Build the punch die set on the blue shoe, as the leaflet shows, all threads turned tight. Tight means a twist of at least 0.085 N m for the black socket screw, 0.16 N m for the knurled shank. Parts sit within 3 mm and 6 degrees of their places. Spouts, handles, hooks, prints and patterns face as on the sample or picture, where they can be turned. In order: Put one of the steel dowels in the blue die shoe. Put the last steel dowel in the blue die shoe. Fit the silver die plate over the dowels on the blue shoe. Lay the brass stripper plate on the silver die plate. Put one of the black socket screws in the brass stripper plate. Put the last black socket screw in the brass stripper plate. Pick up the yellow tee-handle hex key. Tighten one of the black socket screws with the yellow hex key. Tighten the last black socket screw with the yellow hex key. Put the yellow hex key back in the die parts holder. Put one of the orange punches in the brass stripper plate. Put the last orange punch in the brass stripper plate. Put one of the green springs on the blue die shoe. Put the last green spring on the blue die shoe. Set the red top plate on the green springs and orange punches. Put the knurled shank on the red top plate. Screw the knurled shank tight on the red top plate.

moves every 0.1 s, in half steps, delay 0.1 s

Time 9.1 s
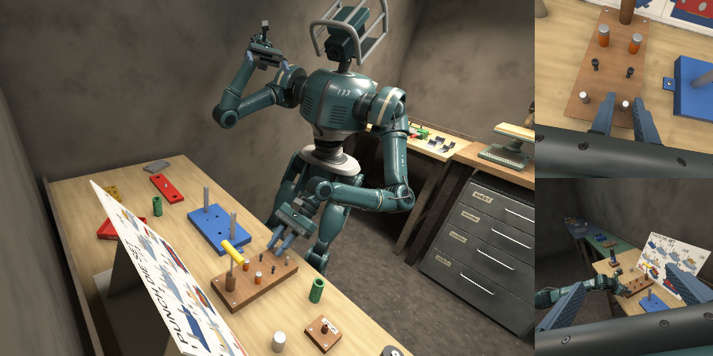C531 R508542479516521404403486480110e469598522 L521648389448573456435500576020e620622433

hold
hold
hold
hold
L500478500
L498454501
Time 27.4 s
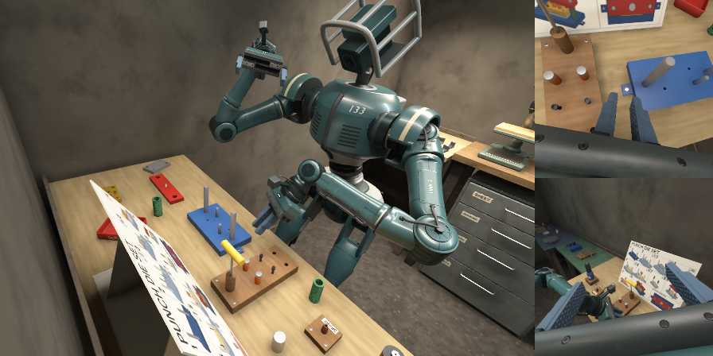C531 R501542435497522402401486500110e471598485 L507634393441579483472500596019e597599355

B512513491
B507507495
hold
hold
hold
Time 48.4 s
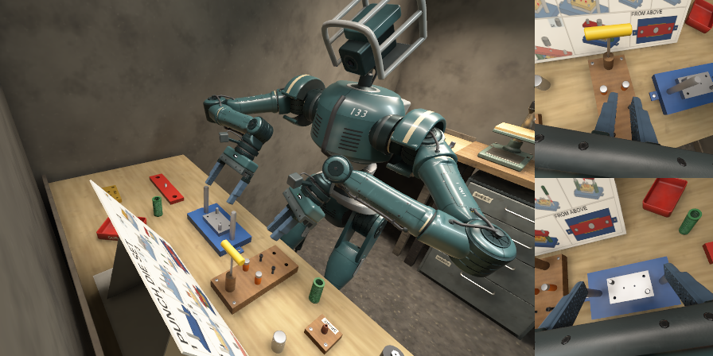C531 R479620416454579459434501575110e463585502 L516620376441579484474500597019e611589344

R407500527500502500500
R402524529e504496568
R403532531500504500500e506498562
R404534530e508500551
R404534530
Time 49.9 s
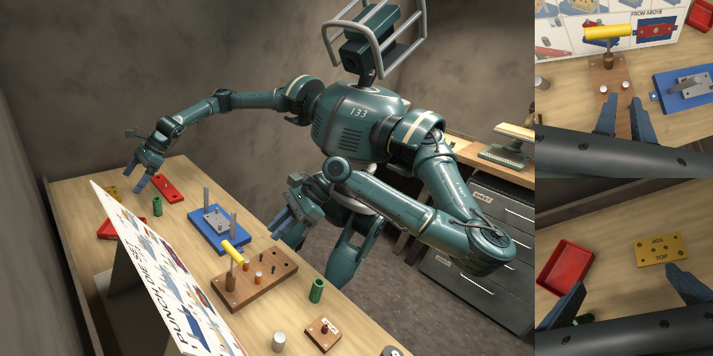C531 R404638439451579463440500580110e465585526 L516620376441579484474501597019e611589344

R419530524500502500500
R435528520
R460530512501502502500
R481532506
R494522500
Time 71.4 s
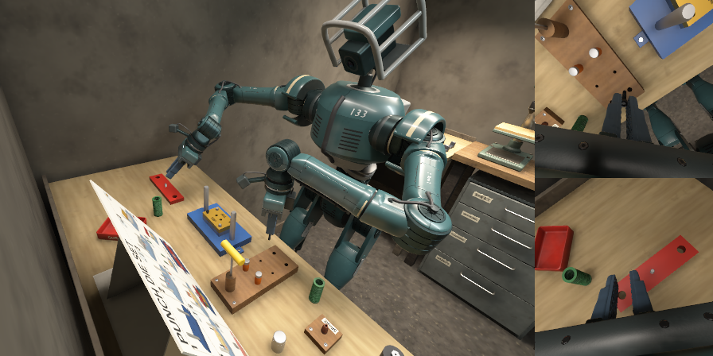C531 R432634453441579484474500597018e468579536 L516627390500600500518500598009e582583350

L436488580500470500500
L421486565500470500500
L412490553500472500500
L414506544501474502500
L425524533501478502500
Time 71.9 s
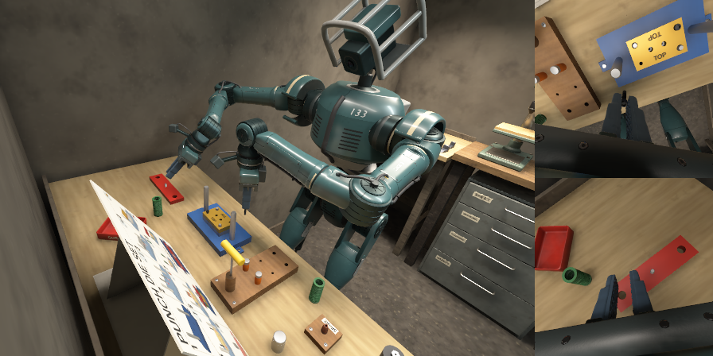C531 R432634453440579484474500597018e468579536 L495624410501600500489500599009e556581368

L454538519501488502500
L479540506501496502500
L495526498
L499510498
L502502499498500501500
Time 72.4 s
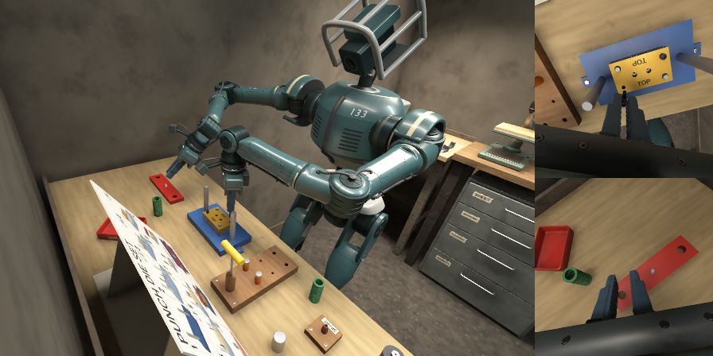C531 R432634453441579484474500597018e468579536 L489631413500600501483499599009e552584373

hold
hold
L499508498
L499518498497498499500
L500520500
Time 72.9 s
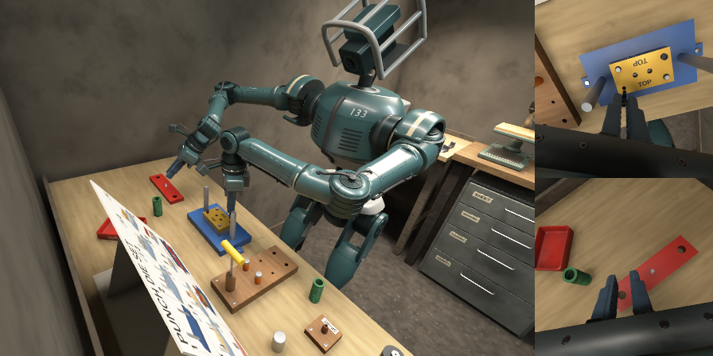C531 R432634453441579484474500597018e468579536 L489633413500600500483500599009e552584373

L500516500
L500514500
L500512500
hold
hold
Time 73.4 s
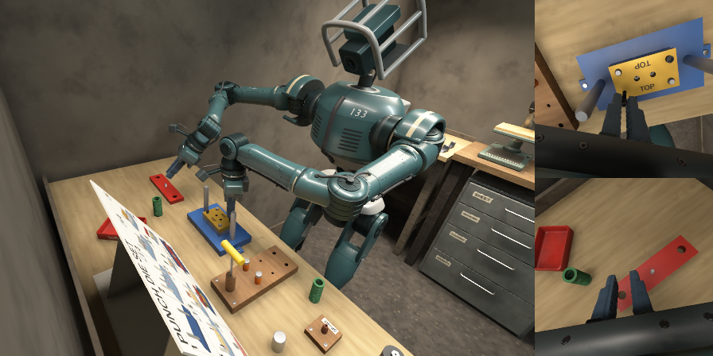C531 R432634453441579484474500597018e468579536 L489637413501600499482501598009e552586373

L500500500
hold
L500502500
L500514500
L500526500
L500530500
L500526500
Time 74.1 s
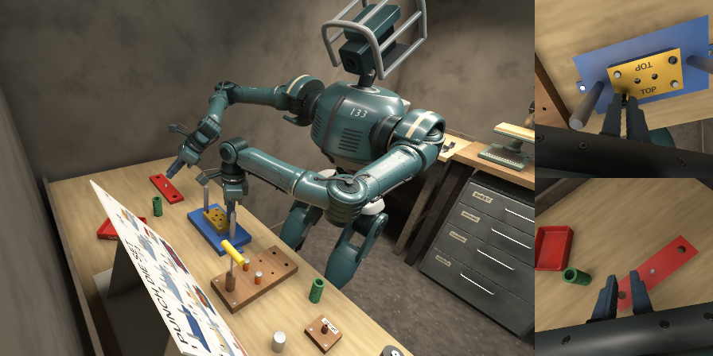C531 R432634453441579484474500597018e468579536 L489640413501600499482501598009e553587373

L500518500
L500506500
hold
hold
L502502499500500500510
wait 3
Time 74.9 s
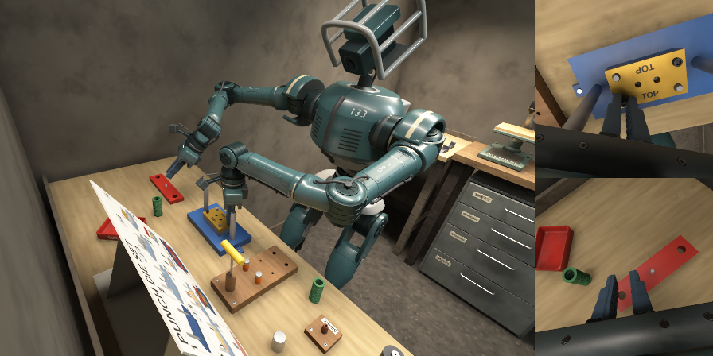C531 R432634453441579484474500597018e468579536 L489643413500600499482501598009e553589374

hold
hold
L498498501
hold
hold
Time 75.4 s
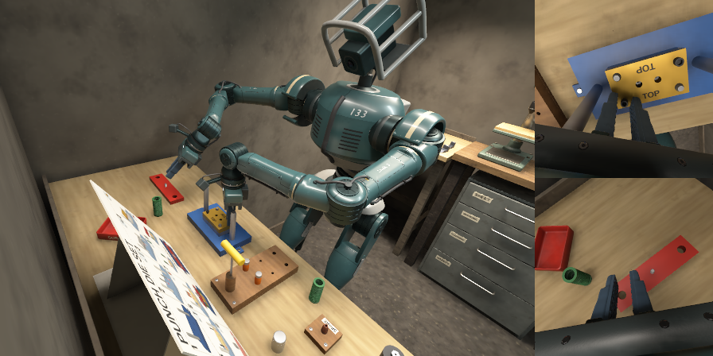C531 R432634453441579484474500597018e468579536 L489643413501600499482501598019e553589374

hold
L500478500
L498454496
L487432484500508500500
L475426469500516500500
L458442450502526499500
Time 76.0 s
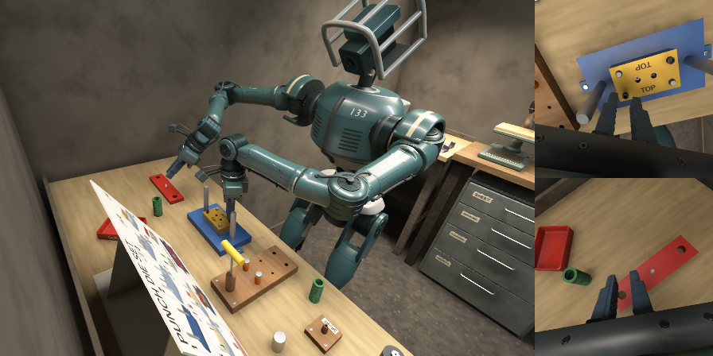C531 R432634453440579484474500597018e468579536 L487632410500600499486501599019e552582373

L447464433502534499515
L442476426500538500500
L446478427500538500500
L460478428500538500500
L478478429499540503500
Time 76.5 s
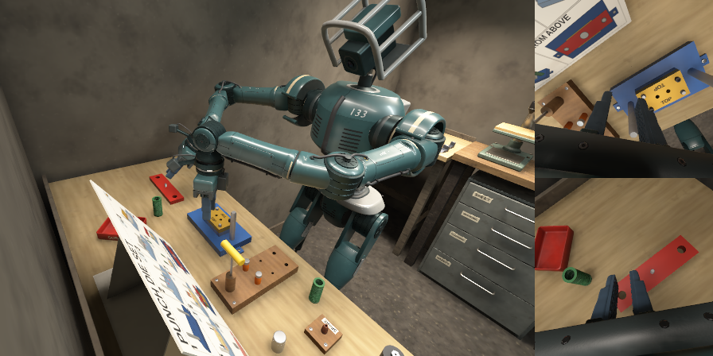C531 R432634453440579484474500597018e468579536 L474624395501600500514500599034e547575378

L495480431499540503500
L513480432500538500500
L532480435500538500500
L549480439500538500500
L564480439500538500500
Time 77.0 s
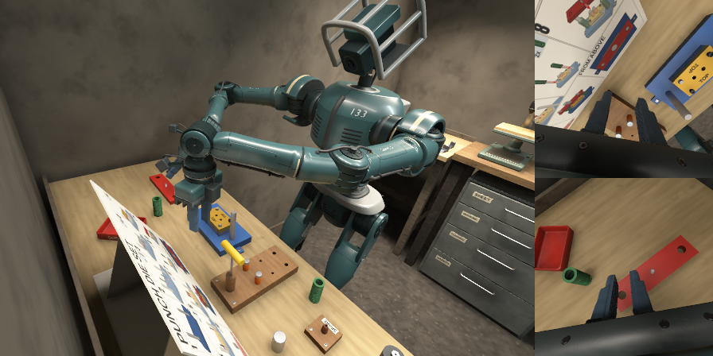C531 R432634453441579484474500597018e468579536 L475619376500600500548500588034e550570374

L574480442500538500500
L569482448502534499500
L558488457501528497500
L540504471499520498500
L522520485500512500500
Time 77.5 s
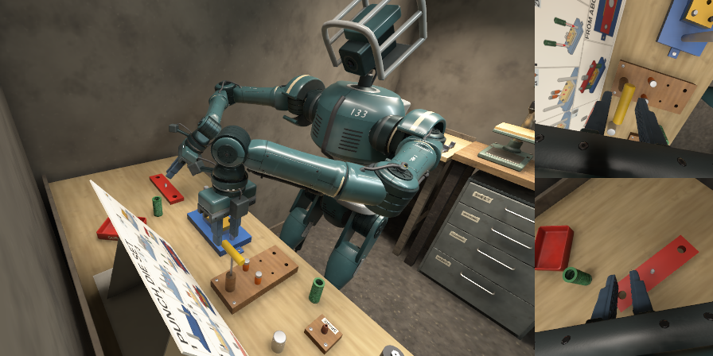C531 R432634453441579484474500597018e468579536 L492614362500600501574500568034e566570357

L509518494
L503508497
hold
hold
L500514500
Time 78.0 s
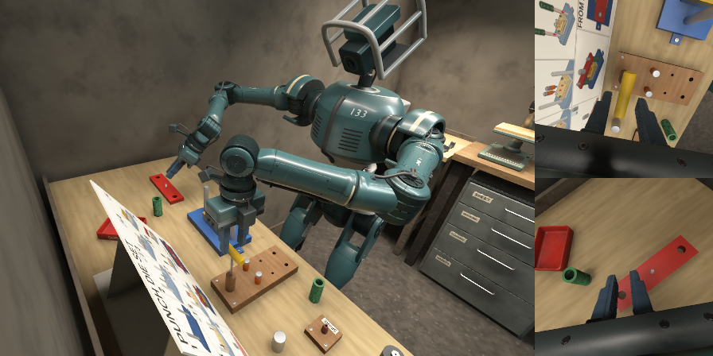C531 R432634453441579484474500597018e468579536 L495617359500600501577500564034e570572355

L500528500499500498500
L500536500
L499532503
L501518502
L500504500
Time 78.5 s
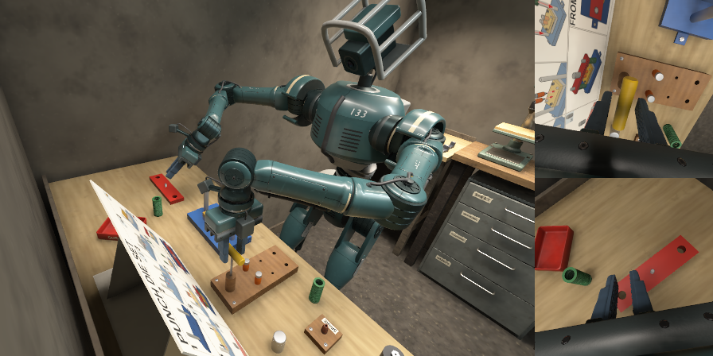C531 R432634453441579484474500597018e468579536 L495624360501600500577499564034e569575355

hold
L500500500500500500467
hold
hold
hold
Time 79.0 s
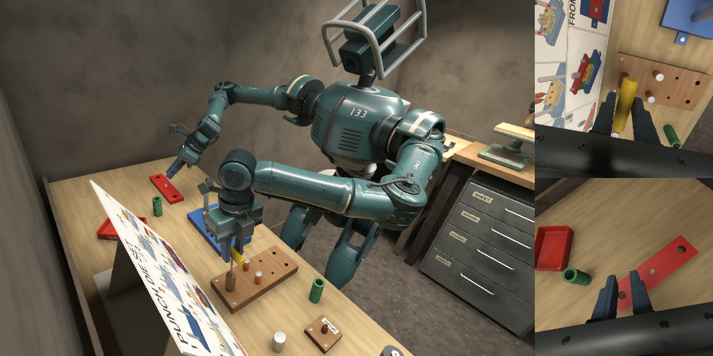C531 R432634453441579484474500597018e468579536 L495624360501600500577499564019e570575355

hold
hold
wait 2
L500480500
L500456500
L498438501
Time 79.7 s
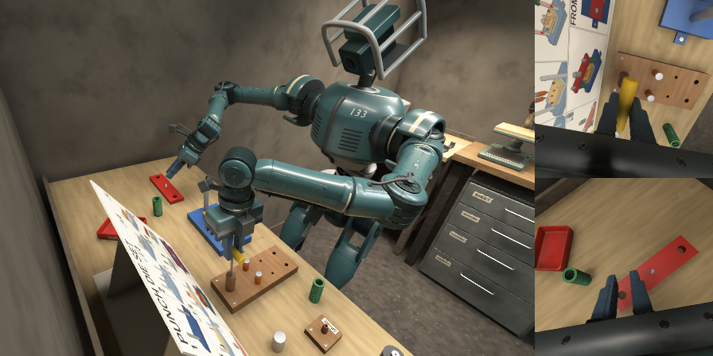C531 R432634453441579484474500597018e468579536 L495619359501600500577499564016e569573355

L501434502
L500430500
L499434503
L492448516500496500500
L479468534500490500500
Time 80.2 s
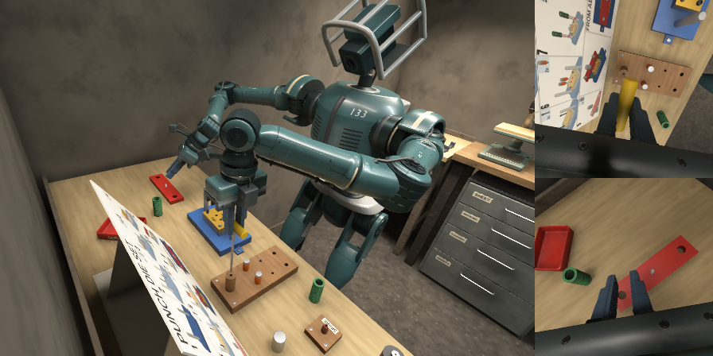C531 R432634453440579484474500597018e468579536 L494604360501600500577499564016e568566356

L465488553500482500500e468478528
L455500570500476500500
L454504584500472500500
L461508594500468500500
L475508599500468500500
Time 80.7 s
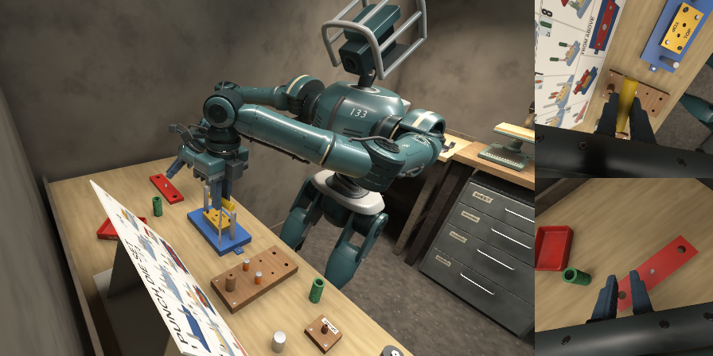C531 R432634453441579484474500597018e468579536 L485602378501600500562499578016e558561365

L491508601500468500500
L510508599501468502500
L522508597501470502500
L526506584502474499500
L522508571502478499500
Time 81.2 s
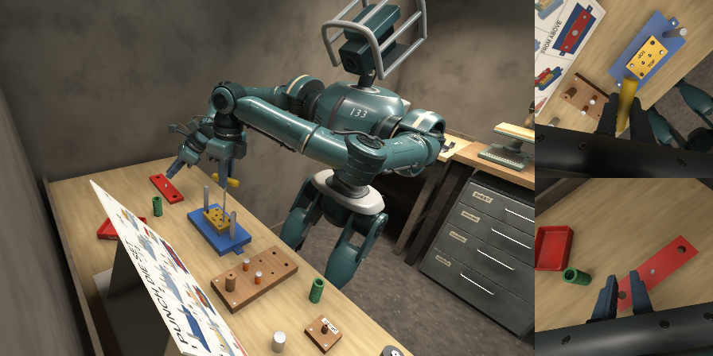C531 R432634453441579484474500597018e468579536 L486604404500600500538500593016e553563371

L514518546500486500500
L507526523500484500500
L503520507502452499500
L501508502502414499500
L500500500500394500500
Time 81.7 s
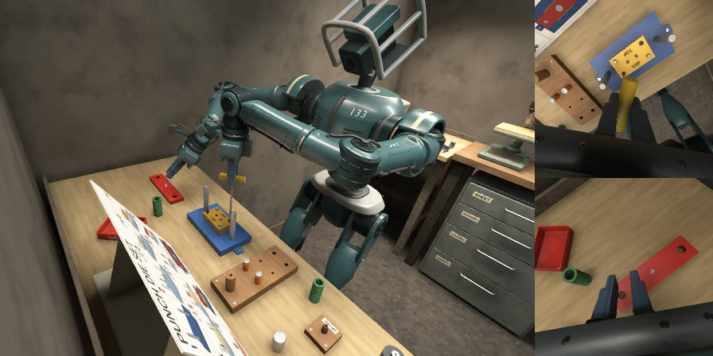C531 R432634453441579484474500597018e468579536 L489608413501600501497499600016e551565372

L500500500500390500500
L500500500500390500500
L500500500500388500500
L498500501499390498500
L498502501499390498500
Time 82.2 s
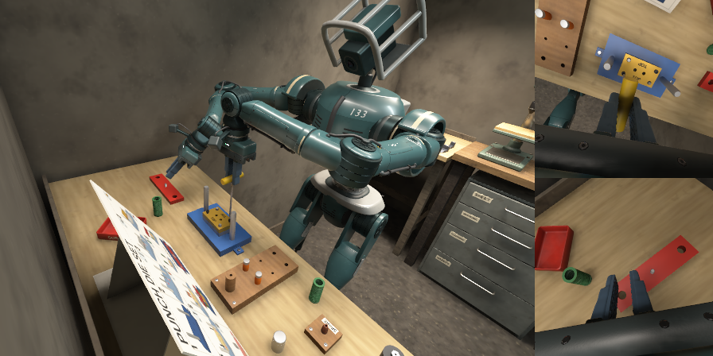C531 R432634453441579484474500597018e468579536 L489608413501600501414500550016e551565372

L500502500500390500500
L500500500500396500500
L499498498500434500500
L500500500500476500500
hold
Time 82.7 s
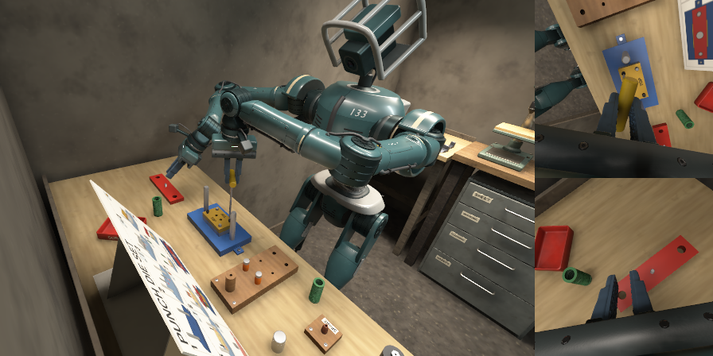C531 R432634453441579484474500597018e468579536 L488608413500600501401501483016e551564372

L500500500500500500500
L500500500
L500504500
L503510501
L502514499
L500514500
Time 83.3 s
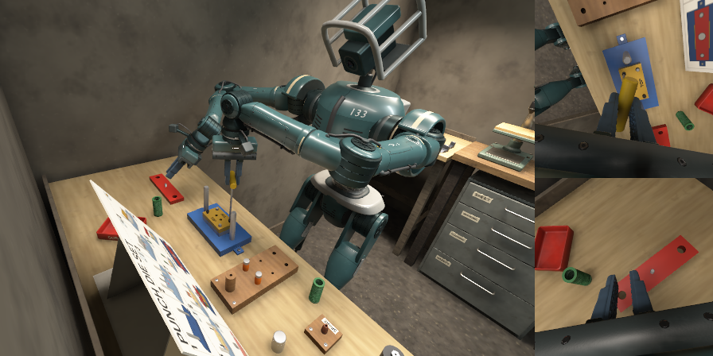C531 R432634453441579484474500597018e468579536 L489610413500600501401501483016e552565372

L500508500
hold
hold
L500504500500544500500
L500504500500590500500
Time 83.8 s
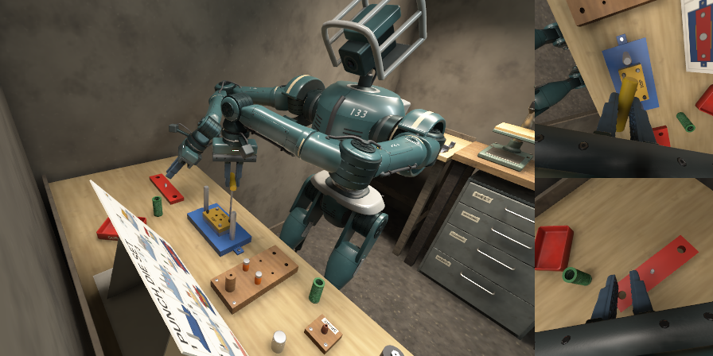C531 R432634453441579484474500597018e468579536 L489611413500600500401500486016e552566372

L500504500500610500500
L500504500500614500500
L500504500500614500500
L502504499500614500500
L502504499500614500500
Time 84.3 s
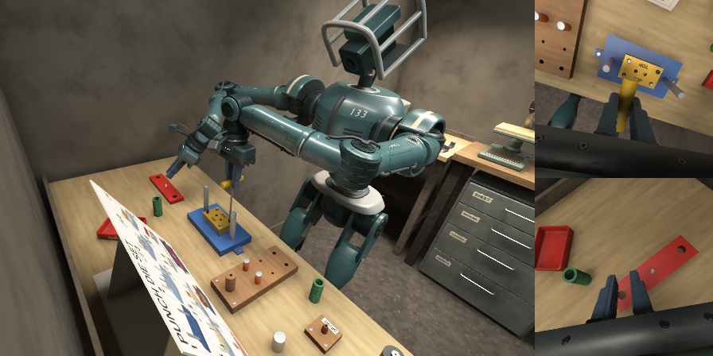C531 R432634453441579484474500597018e468579536 L489611413500600500435500576016e552566372

L500504500500614500500
L500504500500614500500
L500504500500612500500
L500504500500612500500
L500504500500614500500
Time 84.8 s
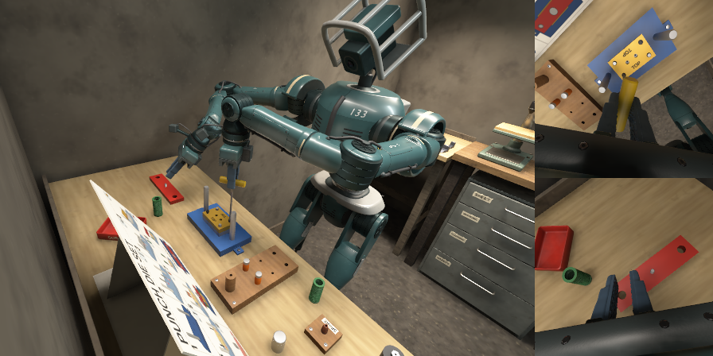C531 R432634453441579484474500597018e468579536 L489611413500600501531499595016e552566371

L500504500500614500500
L500504500500614500500
L500504500500614500500
L500504500500612500500
L500504500499612498500
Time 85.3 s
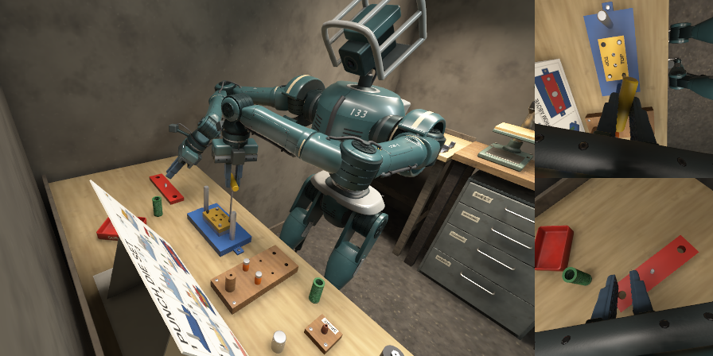C531 R432634453440579484474500597018e468579536 L489611412500600501598500522016e552566371

L500504500499614498500
L500504500500614500500
L500504500500614500500
L500504500500614500500
L500504500499614498500
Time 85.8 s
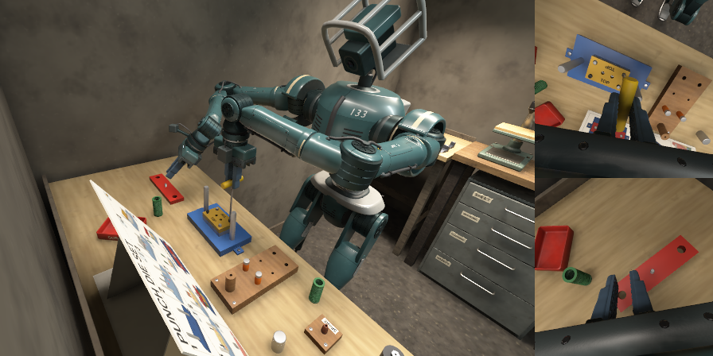C531 R432634453440579484474500597018e468579536 L489611412500600501569501428016e552566371

L500504500499612498500
L500504500500612500500
L500504500500614500500
L500502500500606500500
L500496500
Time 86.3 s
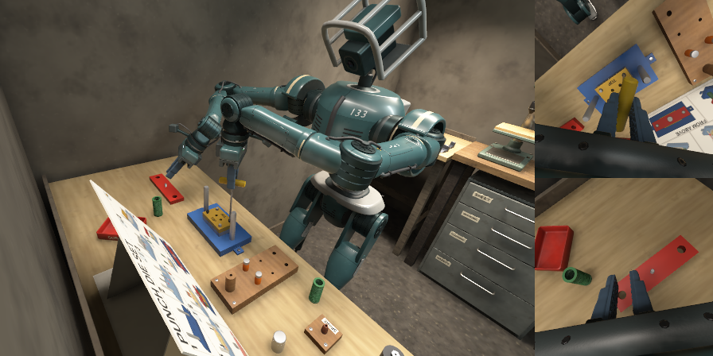C531 R432634453440579484474500597018e468579536 L489611413500600501474501403016e552566372

L500490500500510500500
L500484500498490501500
L500486500498484501500
L500492500500450500500
L500498500502414499500
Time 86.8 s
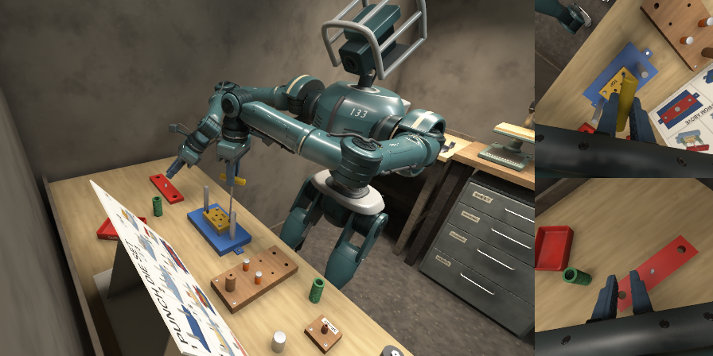C531 R432634453441579484474500597018e468579536 L489609413500600500470500405016e552564372

L500500500502396499500
L500500500500392500500
L500500500500392500500
L500500500500392500500e500504500
L502502499500392500500
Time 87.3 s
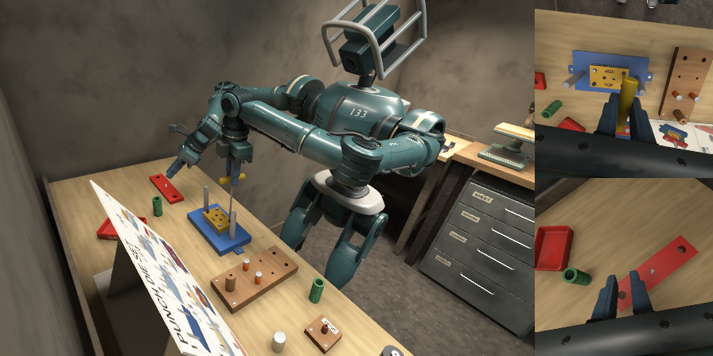C531 R432634453441579484474500597018e468579536 L489609413500600500561500421016e552564372

L502502499500392500500
L502500499500390500500
L500498500502390499500
L500500500502392499500
L500500500500392500500
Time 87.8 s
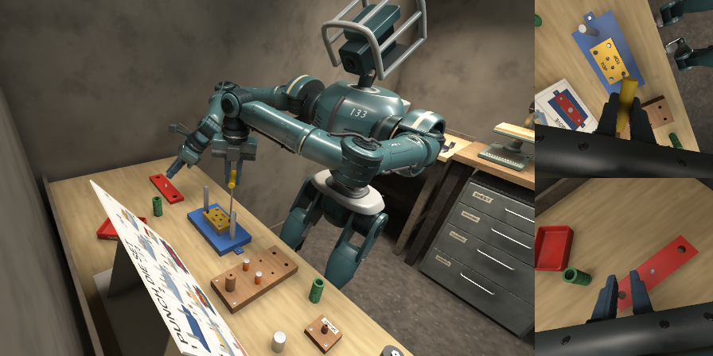C531 R432634453441579484474500597018e468579536 L489609412501600501600499509016e552564372

L501500502500392500500
L501500502500392500500
L500502500500392500500
L500500500500390500500e498504501
L501500502500390500500
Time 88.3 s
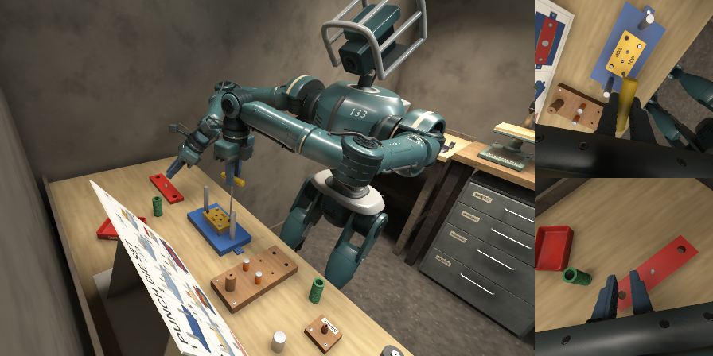C531 R432634453441579484474500597018e468579536 L489609412500600501537499593016e552564372

L501500502500392500500
L501500502500392500500
L500500500500392500500
L498500501500392500500
L498500501500392500500
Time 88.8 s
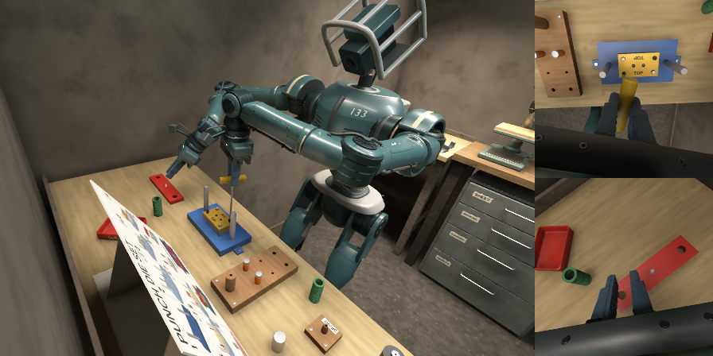C531 R432634453441579484474500597018e468579536 L489609413500600501451500587016e552564372

L500500500500390500500
L500500500500390500500
L500500500502392499500
L498500501502400499500
L499500498500436500500
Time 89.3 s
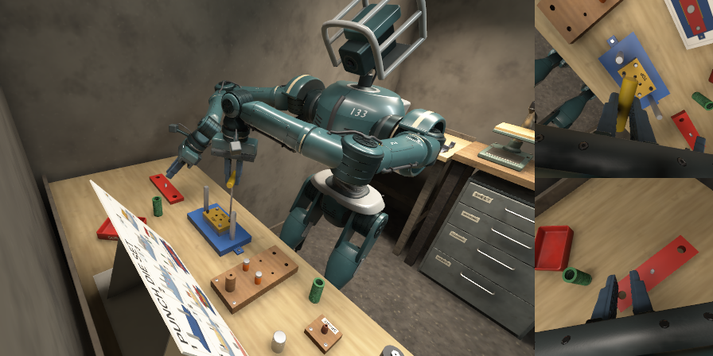C531 R432634453441579484474500597018e468579536 L489609413500600501400500506016e552563372

L500500500500476500500
hold
hold
L500502500500500500500
L500504500
L500510500
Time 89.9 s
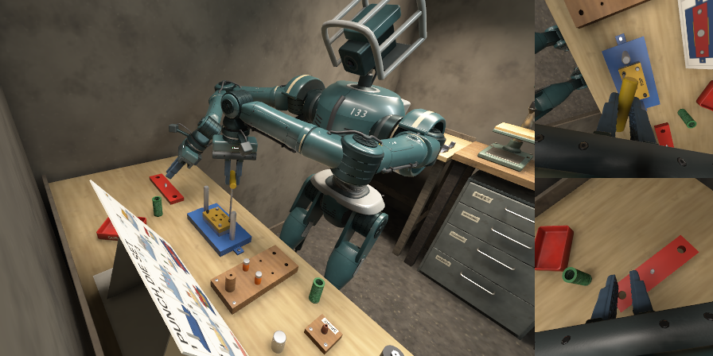C531 R432634453441579484474500597018e468579536 L489609413500600501401500487016e552563372

L500514500
hold
L500504500
hold
hold
L500502500500544500500
